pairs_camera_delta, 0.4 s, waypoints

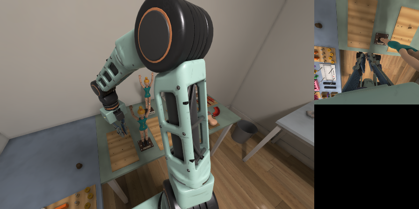R -179 148 617, 9 78 62, 66 -51 55, 11. Base. Camera 766, 0 -77 -64

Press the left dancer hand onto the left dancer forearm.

position x=+30 y=-47 z=-53 rotation rx=+0.6 ry=+25.8 rz=+24.9 grip=-11 | base forward=+0 left=+0 turn_left=+0.0
